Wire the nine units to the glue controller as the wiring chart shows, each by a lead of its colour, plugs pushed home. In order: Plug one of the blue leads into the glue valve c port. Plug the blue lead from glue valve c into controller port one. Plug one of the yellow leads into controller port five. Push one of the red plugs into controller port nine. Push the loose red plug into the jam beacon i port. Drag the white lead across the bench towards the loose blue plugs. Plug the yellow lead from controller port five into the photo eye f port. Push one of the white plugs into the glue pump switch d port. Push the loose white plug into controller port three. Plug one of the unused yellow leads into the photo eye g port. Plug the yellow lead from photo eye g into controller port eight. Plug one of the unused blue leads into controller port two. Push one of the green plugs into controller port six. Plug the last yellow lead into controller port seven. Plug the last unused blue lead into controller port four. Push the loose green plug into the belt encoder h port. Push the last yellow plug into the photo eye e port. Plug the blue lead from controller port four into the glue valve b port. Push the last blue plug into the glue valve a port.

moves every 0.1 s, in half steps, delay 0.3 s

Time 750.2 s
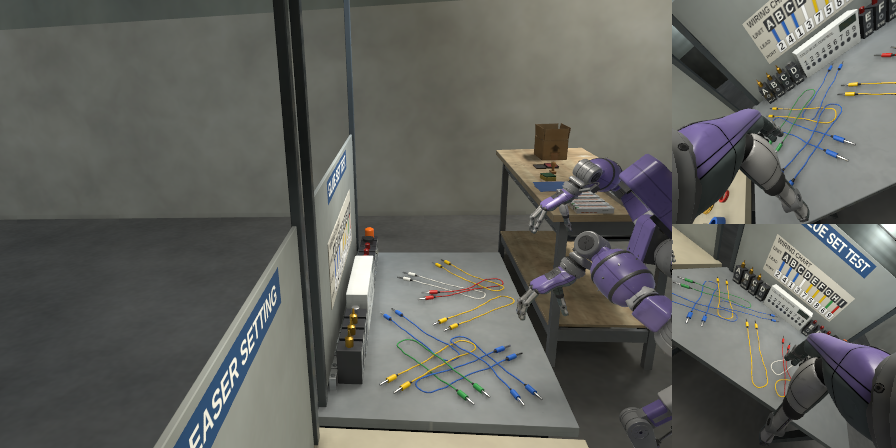C519 R677659669500600500400500508096t515488623i521606624m504606625r487607622e759635710 L631680565500600500600500492096t515512623i521394624m504394625r487393622e683661498

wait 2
Li501500500r500511501
Li502500500m501500500r500542494
Li502500500m502500500r502563467
Lr503549448
Lr502522457
Lr501503478
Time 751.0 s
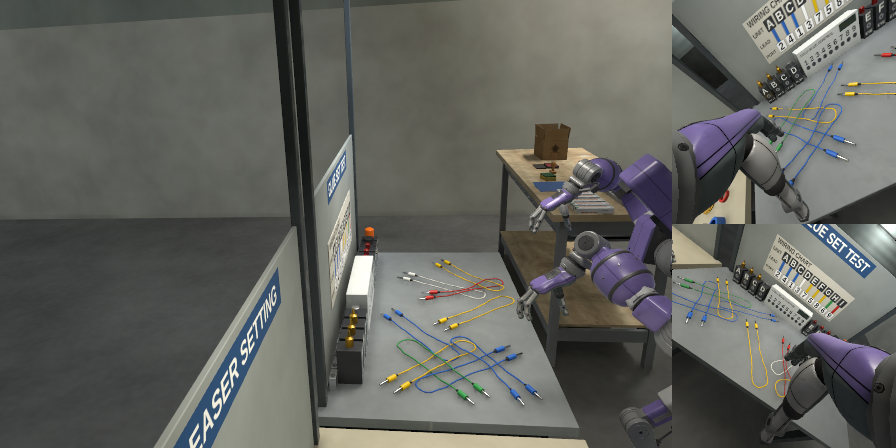C519 R677659669500600500400500508096t515488623i521606624m504606625r487607622e759635710 L631680565500600500600500492096t515512623i522395624m505394625r487424619e683661498

Lr500500492
hold
hold
Ri501500500r500489501
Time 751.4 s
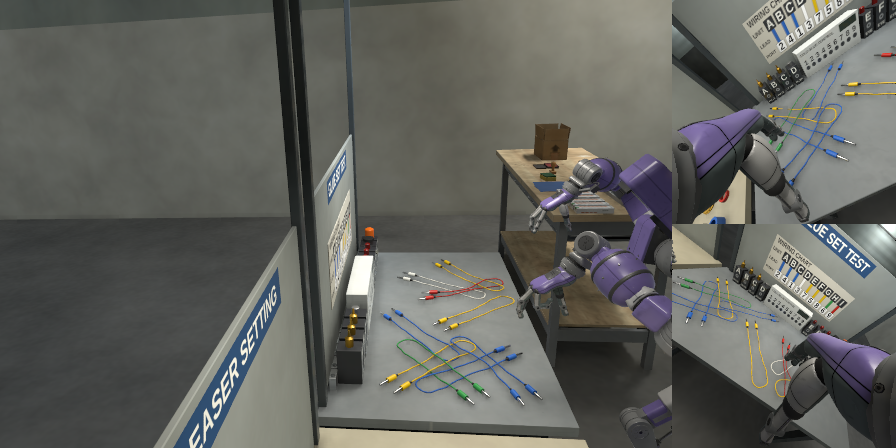C519 R677659669500600500400500508096t515488623i521606624m504606625r487607622e759635710 L631680565500600500600500492096t515512623i523394624m506394625r490460569e683661498

Ri502500500m501500500r500458494
Ri502500500m502500500r502437467
Rm502500500r503451448
Rr502480458
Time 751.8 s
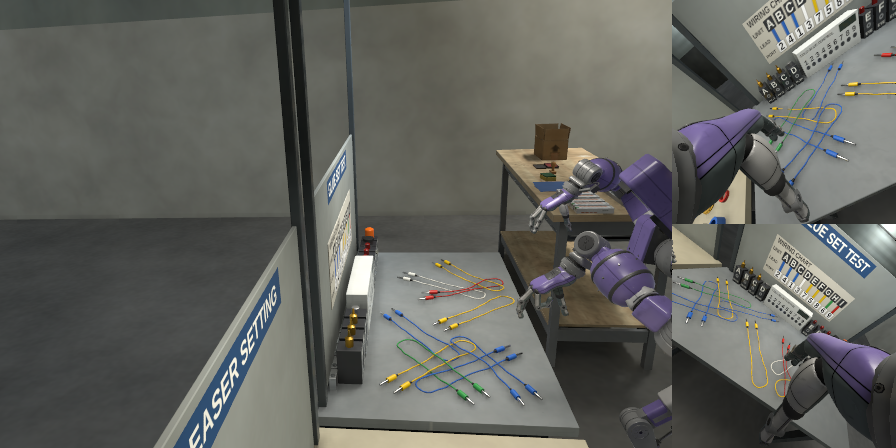C519 R677659669500600500400500508096t515488623i522605624m504606625r487599622e759635710 L631680565500600500600500492096t515512623i523394624m506394625r490460566e683661498

Rr501497480
Rr500499493
Rr500500495
R500496500 L500496500
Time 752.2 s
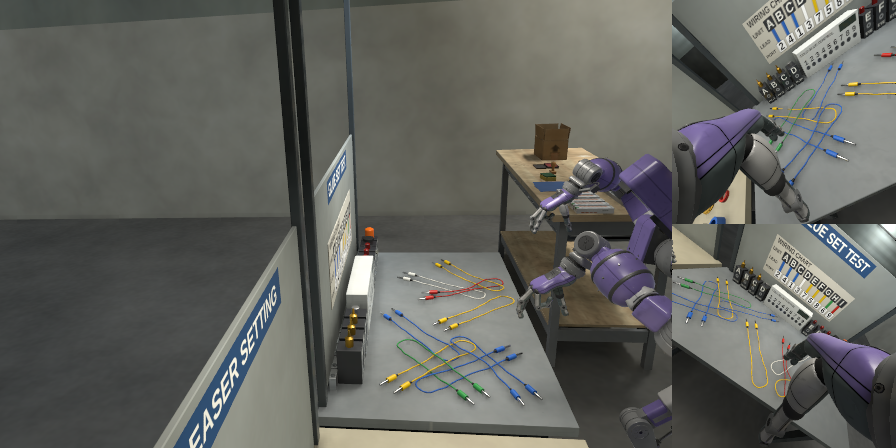C519 R677659669500600500400500508096t515488623i523606624m506606625r490540572e759635710 L631680565500600500600500492096t515512623i523394624m506394625r490460566e683661498

R500486500e504482498 L500484500e495506509
R503472500e508466497 L500470500e494504513
R503460500e510454495 L502460501e495490515
R500450500e509448492 L501450498e495480515
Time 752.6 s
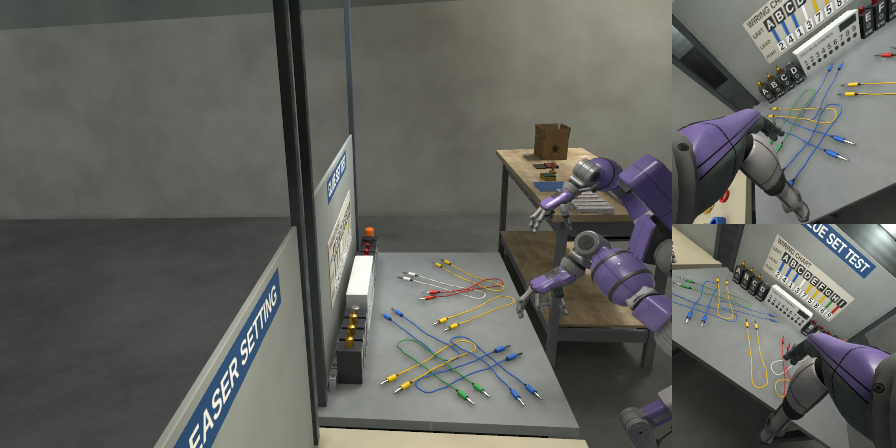C519 R677658669500600500400500508096t515488623i523606624m506606625r490540566e759635709 L631679565500600500600500492096t515512623i523394624m506394625r490460566e683661498

R500450500e508448491 L500450500499500502500e495478515
R500456500e508454494 L500456500e498478511
R500464500499500502500e507460498 L500464500e501476508
R500460500e507456498 L500458500e501472508
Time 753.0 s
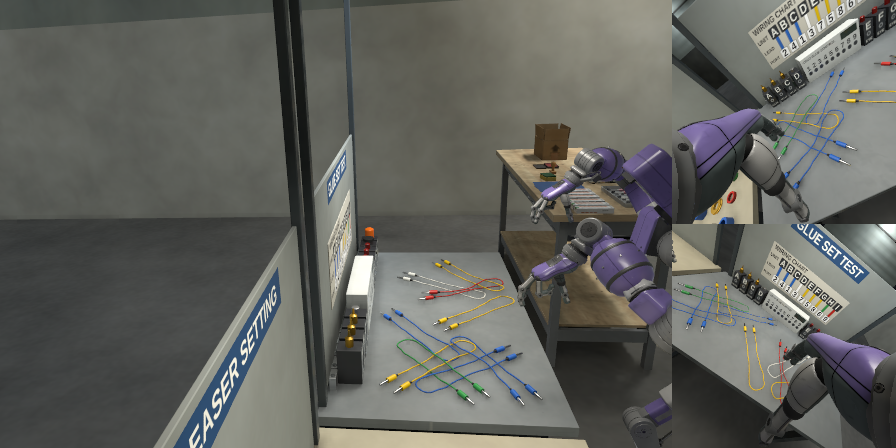C519 R677649669500600500400500508096t515488623i523606624m506606625r490540566e761625708 L632669565500600500600500492096t515512623i523394624m506394625r490460566e681659502

R500458500502500501500e505452497 L500458500e501470508
R500454500e505448494 L500454500502500501500e502468510
R500456500e507450495 L500458500e503468508
R500458500e507452495 L500460500e502468510
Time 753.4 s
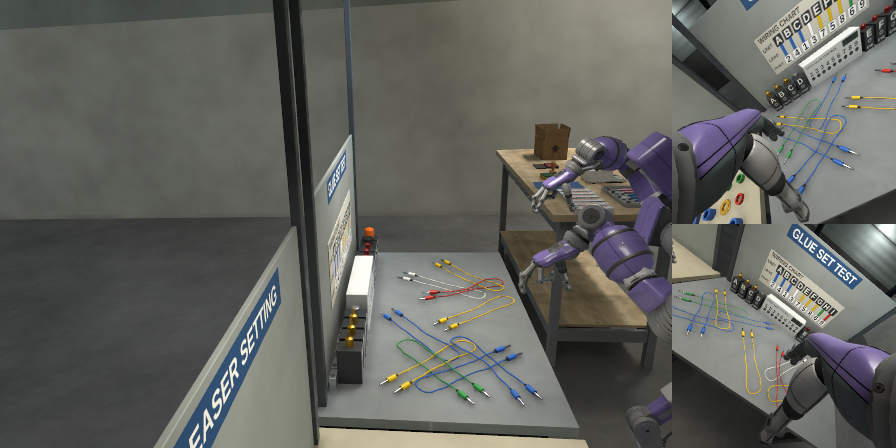C519 R677640669499600500400499508096t515488623i523606624m506606625r490540566e762615707 L632660565499600500600501492096t515512623i523394624m506394625r490460566e681654504

R500460500e505454497 L500460500e502470510
R500462500e505454497 L500462500e504470511
R500464500e505452497 L500464500e504472511
R497472500e505452497 L499474502498500499500e507478511
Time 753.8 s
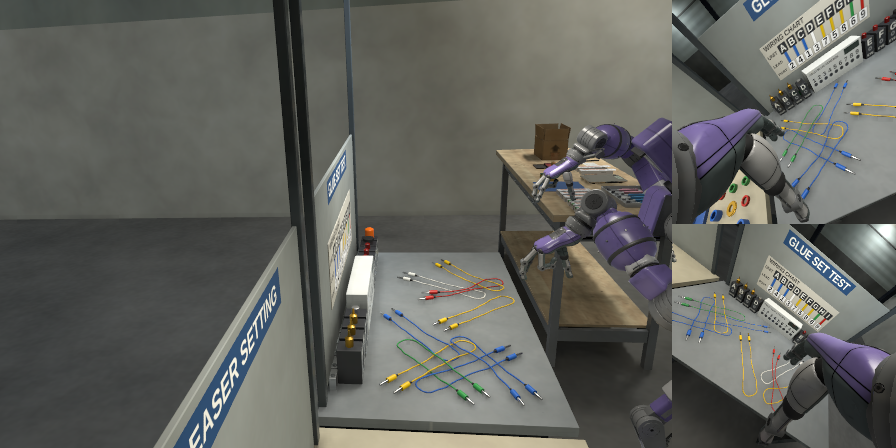C519 R677630669499600500400499508096t515488623i523606624m506606625r490540566e764604706 L632651565499600500600501492096t515512623i523394624m506394625r490460566e682647506

R497486500498500499500e503464500 L499488502e505490512
R497498500e500484500 L497500500e502504510
Re497500500 Le499508504
hold
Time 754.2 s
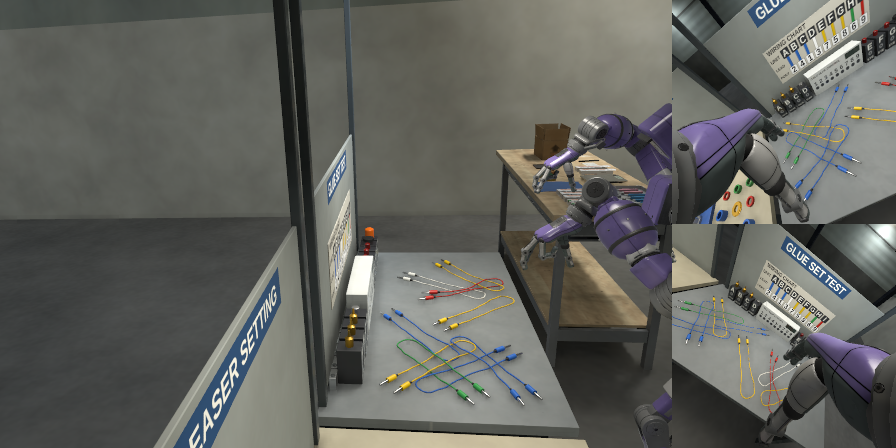C519 R677623669499600500400499508096t515488623i523606624m506606625r490540566e765594705 L632644565499600500600501492096t515512623i523394624m506394625r490460566e683641508

L502494501500500500500
hold
L500498500
R499502507
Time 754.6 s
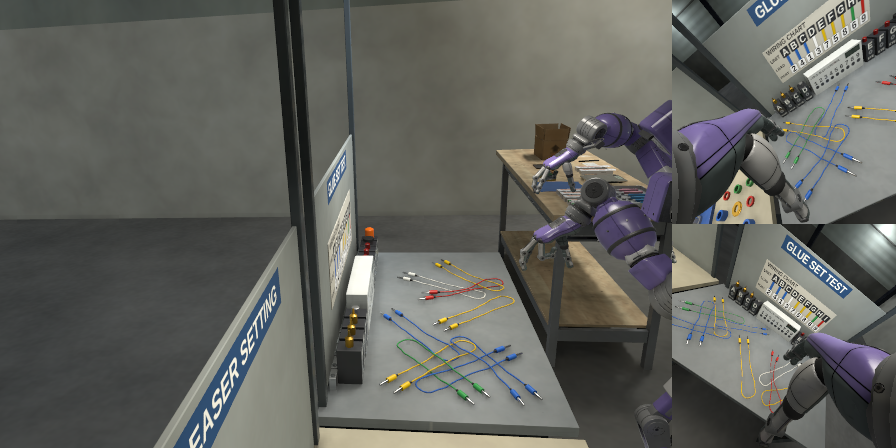C519 R677623669500600500400500508096t515488623i523606624m506606625r490540566e765592705 L631645565500600500600500492096t515512623i523394624m506394625r490460566e683642509

R500508518500502500500
R498518533502506501500e500534518
R498530546502508501500e498554527
R496542554502508501500e498566530
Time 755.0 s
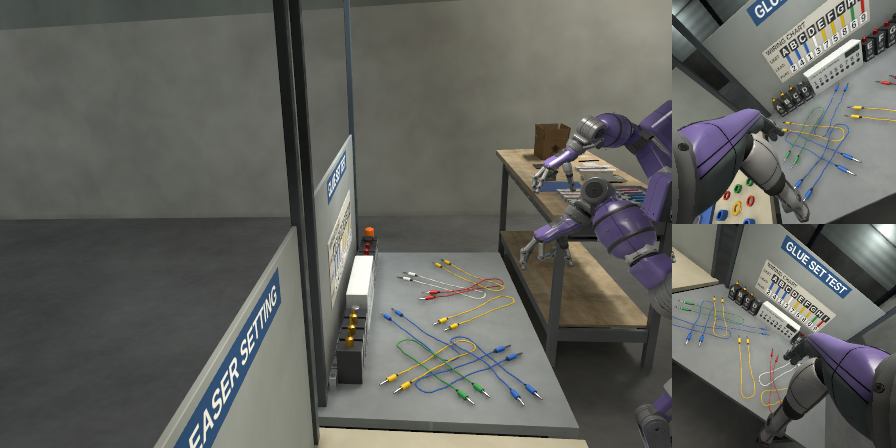C519 R677624670500600500400500508096t515488623i523606624m506606625r490540566e765592705 L631644565500600500600500492096t515512623i523394624m506394625r490460566e683641509

R495554559502508501500e494582532
R493566557500510500500e490596531
R490574552500510500500e486606525
R486582541501508498500
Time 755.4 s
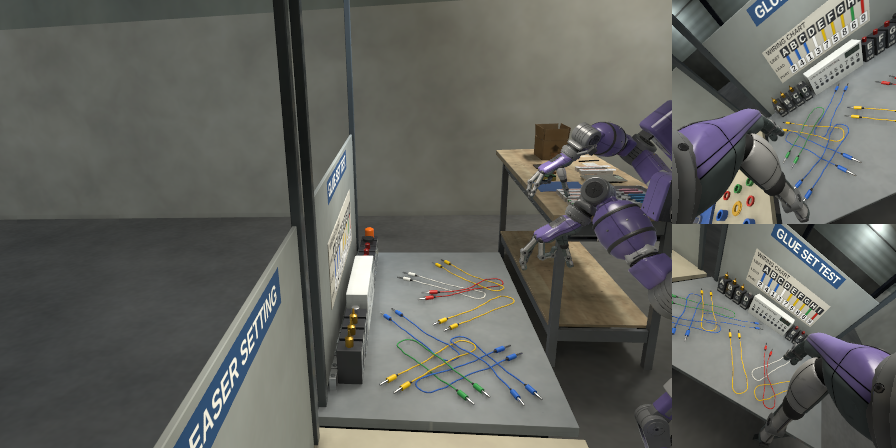C519 R676631681499600500401499513096t515488623i523606624m506606625r490540566e765603711 L631644565500600500600500492096t515512623i523394624m506394625r490460566e683641509

R482586527501508498500
R478584513501508498500e467608498
R477580499501506498500e462604489
R476572488e459594481
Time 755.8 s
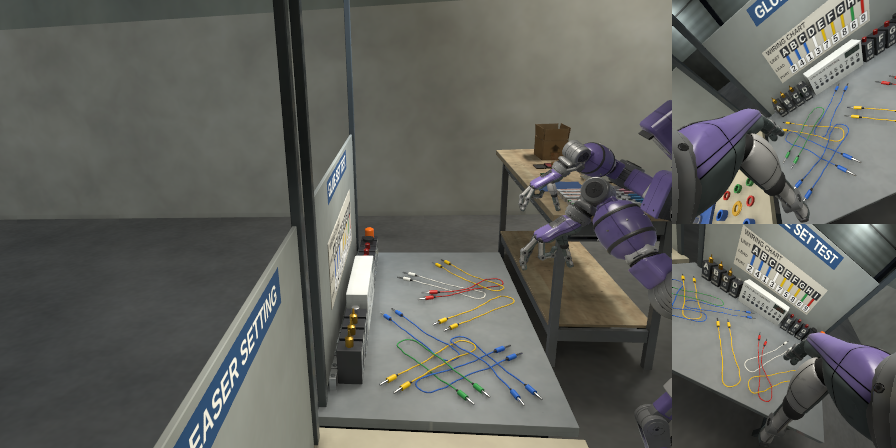C519 R673648691499600500402499520096t515488623i523606624m506606625r490540566e761626716 L631644565500600500600500492096t515512623i523394624m506394625r490460566e683641509

R477562480501502498500e461582477
R478550476e465572476
R481538476500502500500e468556476
R486526480e477538480
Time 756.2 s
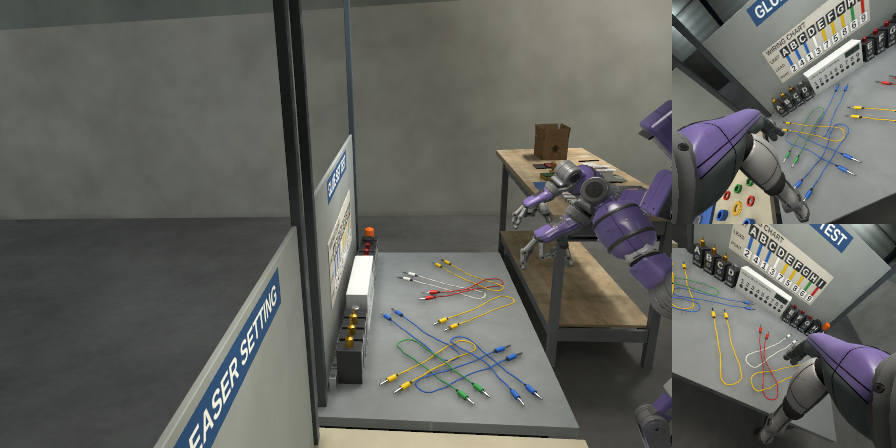C519 R668665690500600500403500523096t515488623i523606624m506606625r490540566e753649714 L631644565500600500600500492096t515512623i523394624m506394625r490460566e683641509

R490516487e485524487
R497506495
hold
hold
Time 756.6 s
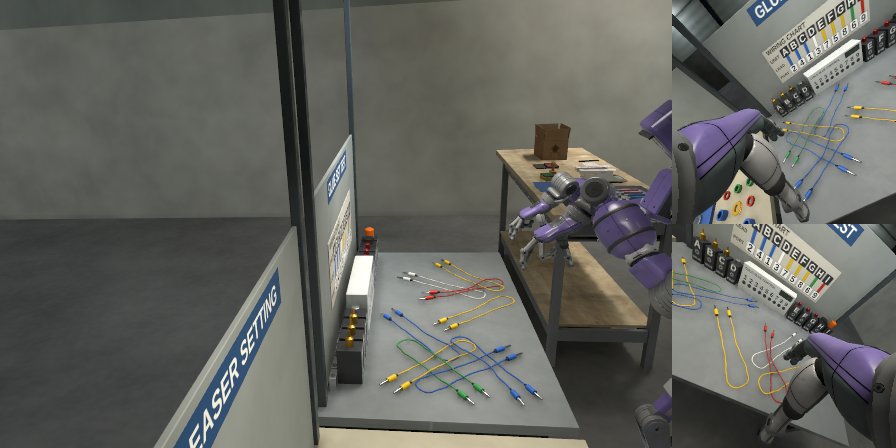C519 R664672686500600500403500525096t515488623i523606624m506606625r490540566e746662709 L631644565500600500600500492096t515512623i523394624m506394625r490460566e683641509

hold
L502514501500494500500t500496501i500507501m500504500e502500494
L502534504500484500500t500491501i500513501m500509500e506498487
R500500500 L501564508503472500500t500489501i501514501m500512500e507502485
L501594511503458500500t500487500i501511500m500512500e507506485
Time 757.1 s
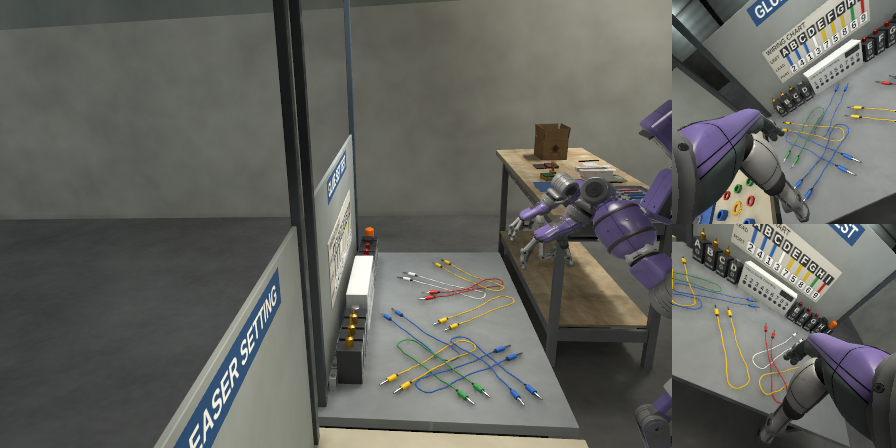C519 R664673685500600500403500525096t515488623i523606624m506606625r490540566e746663708 L631644565500600500600500492096t515512623i523394624m506394625r490460566e683641509

L501618511503448500500t500488500i500511500m500512500e502530504
L502630513504442501500t500488500i500511500m500512500e499556526
L503636515504440501500t500487500i500511500m500512500e499570538
L503634515502442501500t500488500i500512500m500512500e499570547
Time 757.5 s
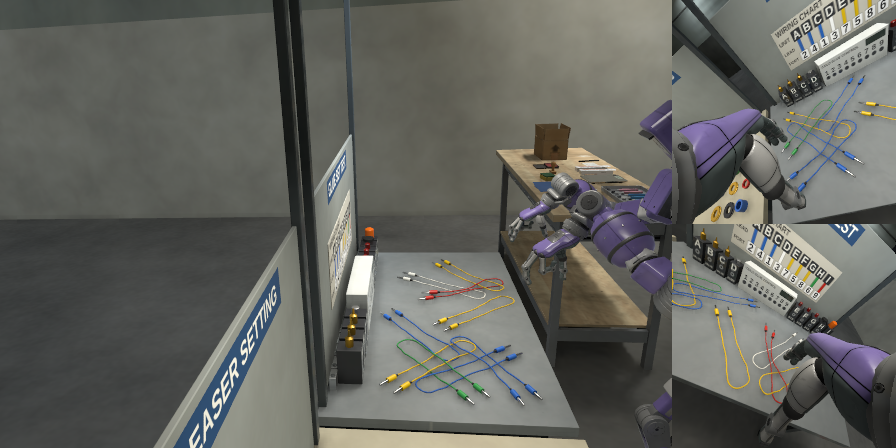C519 R664673685500600500403500525096t515488623i523606624m506606625r490540566e746663708 L632658567500600501599500513076t515500624i524410626m506406625r490460566e684642507

L504622514502446501500t500490500i500512500m500512500e504566548
L502606513503452503500t500491500i500506500m500511500e506558545
L502578510500466503500t500493500i500504500m500505500e505540534
L500546506499480502500t500497500m500503500
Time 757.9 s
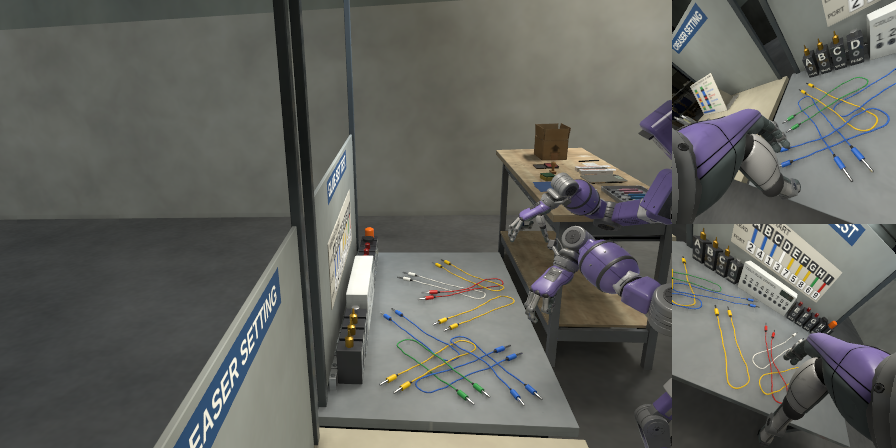C519 R664673685500600500403500525096t515488623i523606624m506606625r490540566e746663708 L632687570499600503584499554045t515484624i524425626m506422625r490460566e684655514

L500518503t500501500
L502506501500498500500t500495499i500503499m500504499r500499499
Lt500498500i500500499m500501500r500499500
Li500499500
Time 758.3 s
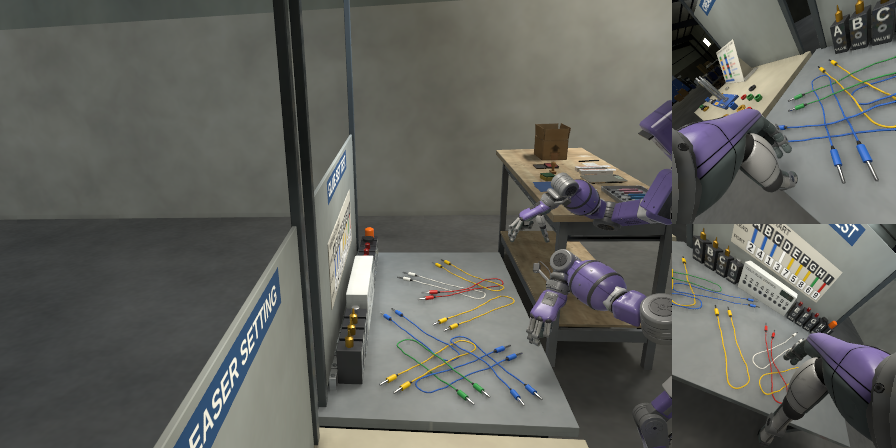C519 R664673685500600500403500525096t515488623i523606624m506606625r490540566e745663708 L632704572497600503567500575028t515475624i524433626m506431625r490460566e685664522

hold
B505499499
B513497496
L497502500 B523495493
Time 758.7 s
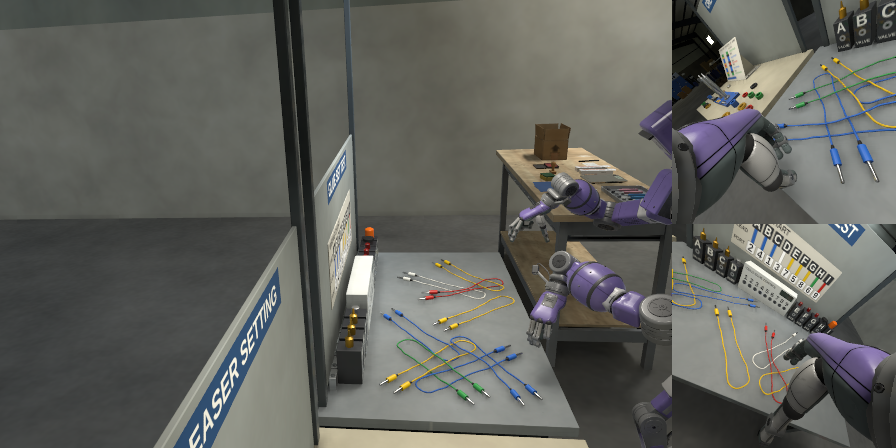C519 R664673685500600500403500525096t515488623i523606624m506606625r490540566e746663708 L632705572497600503566500575025t515474624i524433625m506433625r490459566e685665523

B531493491
B540490488
B547488486
B552487485
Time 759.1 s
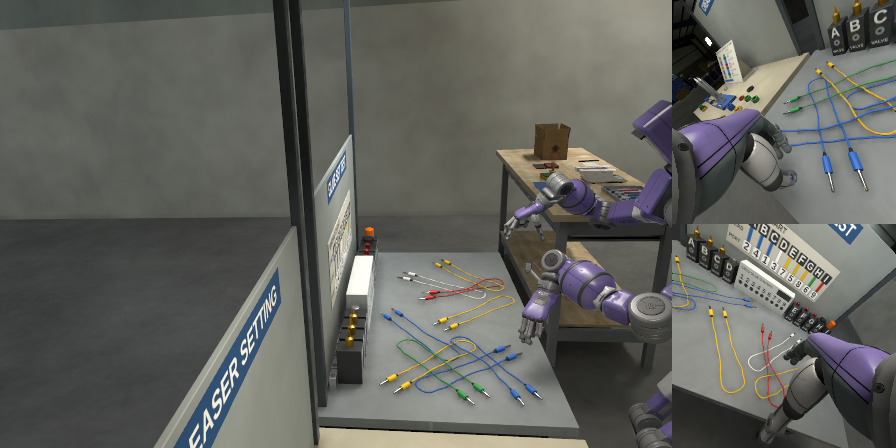C519 R659672689500600500403500526096t515488623i523606624m506606625r490540566e742663710 L626705576496600503567500574026t515474624i524433625m506433625r490459566e679665525

B559486483
B562485481
B564484481
B567484480
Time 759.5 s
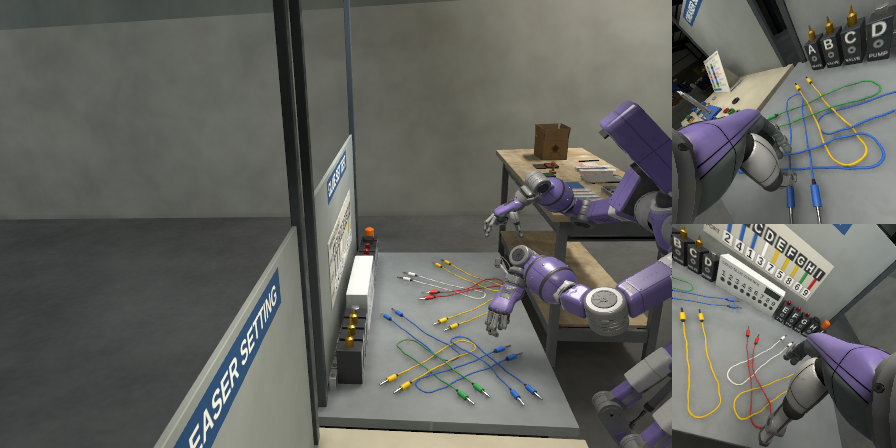C519 R643672701500600500405500530096t515488623i523606624m506606625r490540566e728663718 L605705589497600504570500571026t515474624i524433625m506433625r490459566e658665535

B566484480
B566484480
B563484482
B560485482
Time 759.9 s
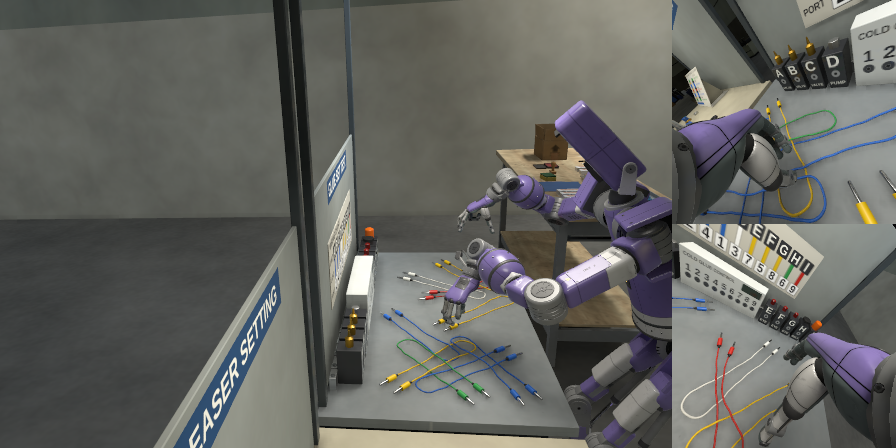C519 R622673718500600500407500536096t515488623i523606624m506606625r490540566e708663730 L577705609497600504574500567026t515474624i524433625m506433625r490459566e627665551

B554487484
B549489485
B542490488
B535492490
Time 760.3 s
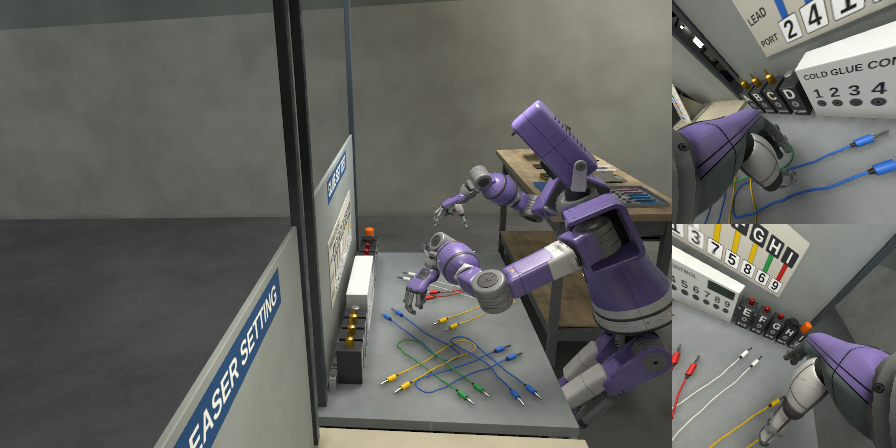C519 R602673735500600500409500541096t515488623i523606624m506606625r490540566e689663742 L552705629497600504578500563026t515474624i524433625m506433625r490459566e598665569

B525494492
B517496495
B508498498
hold
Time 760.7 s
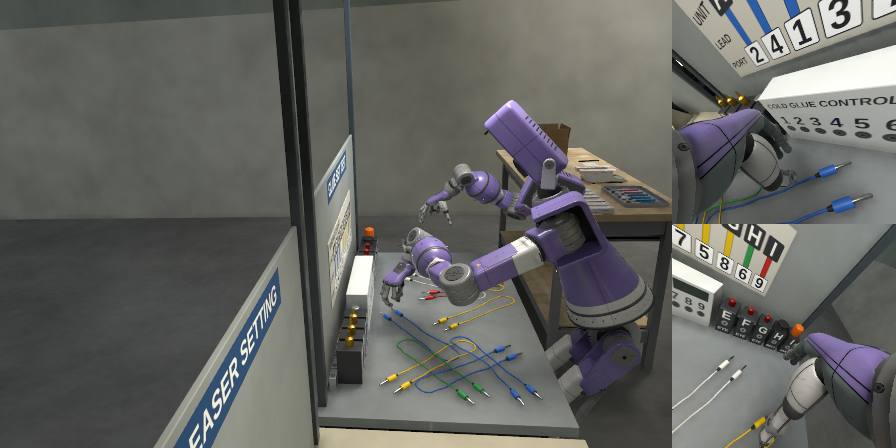C519 R590673747500600500410500544096t515488623i523606624m506606625r490540566e676663752 L536705642498600504580500560026t515474624i524433625m506433625r490459566e579665582

hold
hold
hold
hold
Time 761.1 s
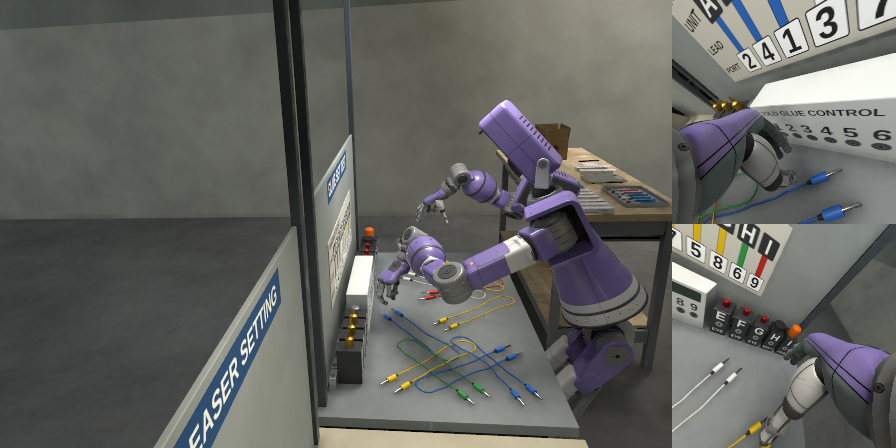C519 R589673749500600500411500545096t515488623i523606624m506606625r490540566e673663754 L534705644497600504580500559026t515474624i524433625m506433625r490459566e574665585

hold
hold
L500514503
L499530507
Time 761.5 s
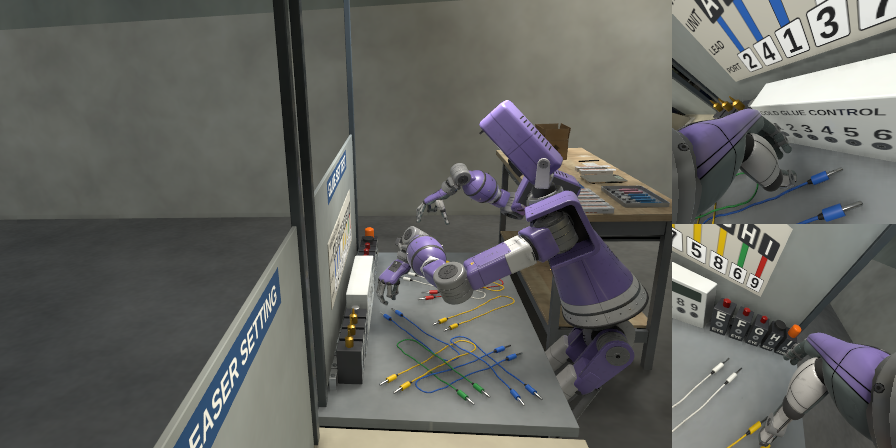C519 R589673749500600500411500545096t515488623i523606624m506606625r490540566e673663754 L534705644497600504580500559026t515474624i524433625m506433625r490459566e575665585

L501542511
L501548514
L501554514
L501552514
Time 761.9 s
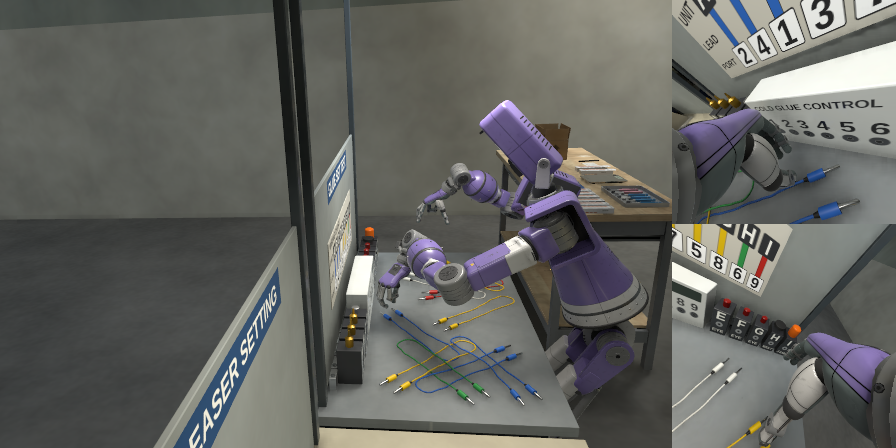C519 R589673749500600500411500545096t515488623i523606624m506606625r490540566e673663754 L534709645498600504580500559026t515474624i524433625m506433625r490459566e575666586

L499544510502500501500
L500534506t500497500i500503500m500503500
L502524501t500495500i500505500m500505500e503504503
L500514500t500495500i500505500m500505500e499500502
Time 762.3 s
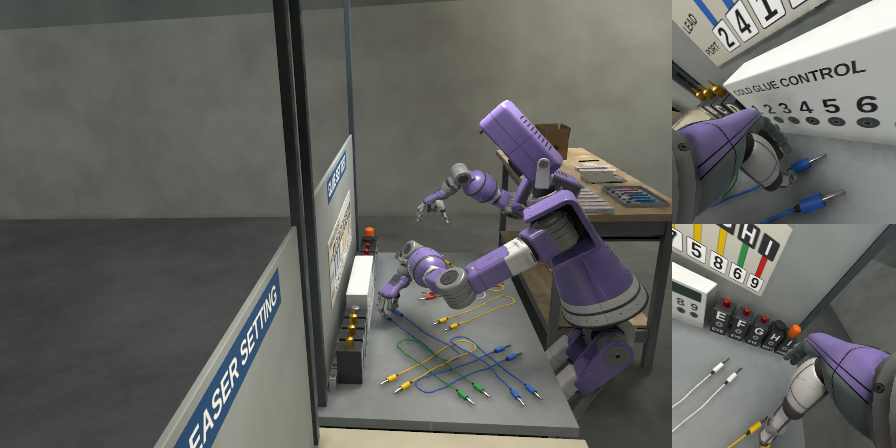C519 R589673749500600500411500545096t515488623i523606624m506606625r490540566e673663754 L534721648498600504580500559026t515474624i524433625m506433625r490459566e578671589

L498508499t500495500i500505500m500505500
L500506500t500496500i500505500m500505500
Lt500495500i500506500
Lt500497500i500506500m500505500
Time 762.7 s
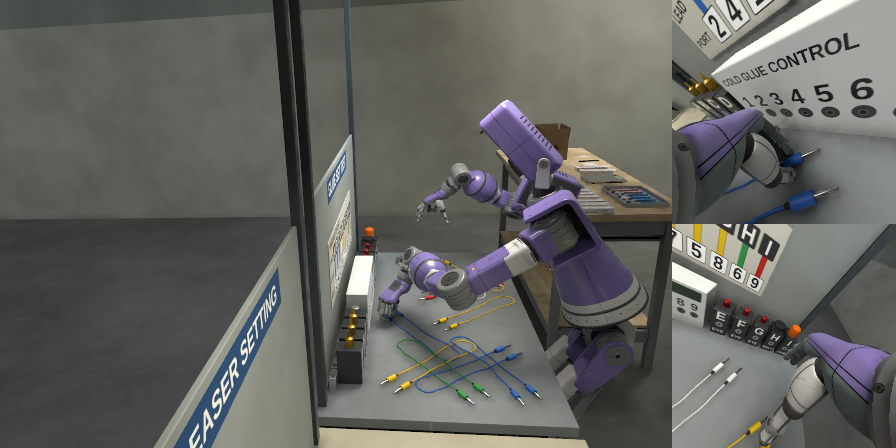C519 R589673749500600500411500545096t515488623i523606624m506606625r490540566e673663754 L534725649497600504580500560016t515469624i524438626m506438625r490459566e579673590

Lt500499499i500502499m501500500
Lt500493498i499504498m500502499r500500499
Lt501487496i498506498m500504498r500500497
Lt501484495i498508498m500506498
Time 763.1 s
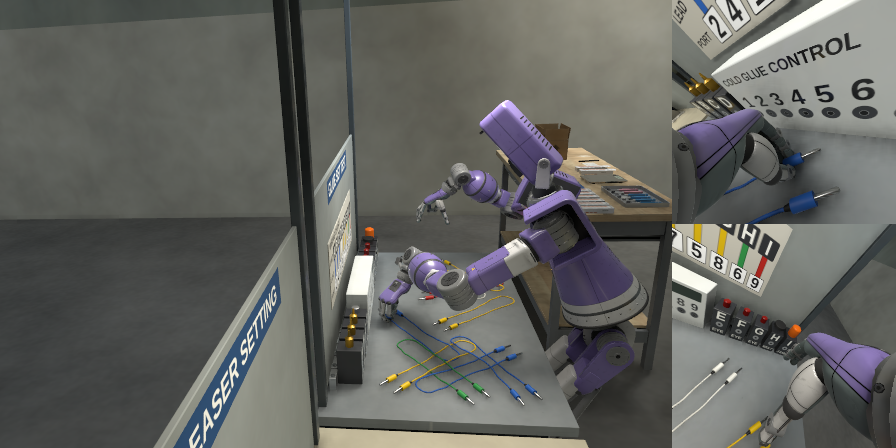C519 R589673749500600500411500545096t515488623i523606624m506606625r490540566e673663754 L534725649497600504580500560010t515467625i525442626m506442626r490459566e579673590

Li498508497r500500497
Lt502485495m499506497r500500497
L501504498
L501494498r500500497
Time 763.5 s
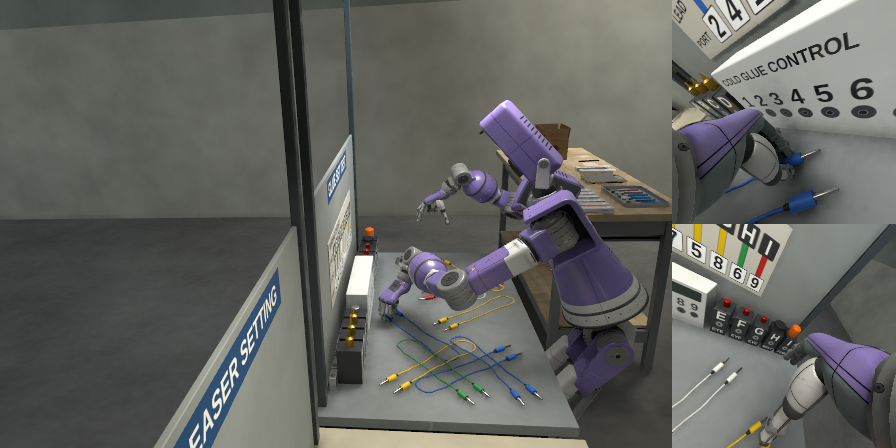C519 R589673749500600500411500545096t515488623i523606624m506606625r490540566e673663754 L534725649497600504580500559008t515466624i524442626m506442625r490459563e579673590

L501478498
L500448500r500499497
L500430497500498500500
L498430480500488500500
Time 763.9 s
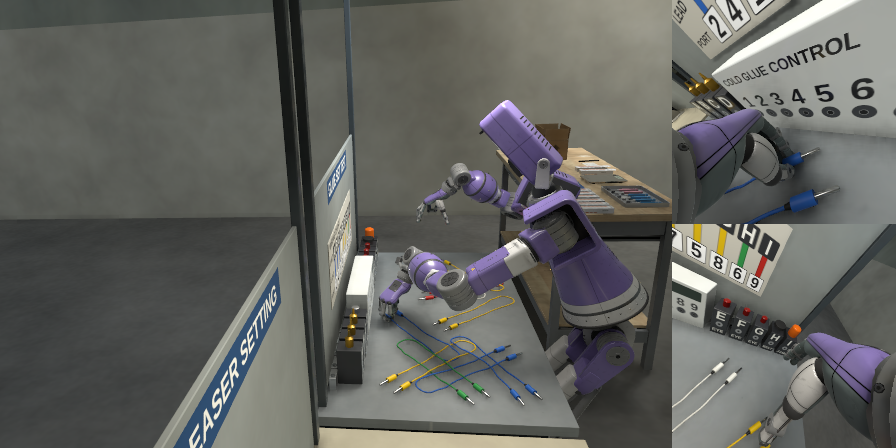C519 R589673749500600500411500545096t515488623i523606624m506606625r490540566e673663754 L534724649497600504580500559008t515465624i524442626m506443625r490459560e579673590

L498442456498476499500r500499498e488472480
L497462426498462499500e480450459
L498484401500448500500e475430439
L498496380500438500500e480428431
